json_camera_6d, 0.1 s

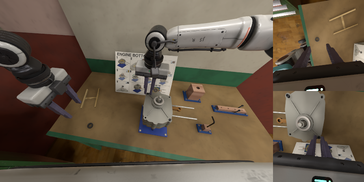R 62 3 482, 0 64 77, -97 -18 15, 16. L -277 74 396, 0 63 77, 15 -76 63, 62. Base. Camera 550, 0 -63 -77
{"right": {"position": [0.062, 0.003, 0.482], "rotation": [-0.228, 0.751, -0.620, -0.974, -0.175, 0.145], "gripper": 0.016}, "left": {"position": [-0.277, 0.074, 0.396], "rotation": [-0.988, -0.117, 0.097, 0.152, -0.764, 0.627], "gripper": 0.062}, "base": [0.000, 0.000, 0.000]}

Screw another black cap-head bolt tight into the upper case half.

{"right": {"position": [0.061, 0.002, 0.481], "rotation": [-0.107, 0.767, -0.632, -0.994, -0.082, 0.069], "gripper": 0.023}, "left": {"position": [-0.277, 0.074, 0.396], "rotation": [-0.988, -0.117, 0.097, 0.152, -0.764, 0.626], "gripper": 0.062}, "base": [0.000, 0.000, 0.000]}
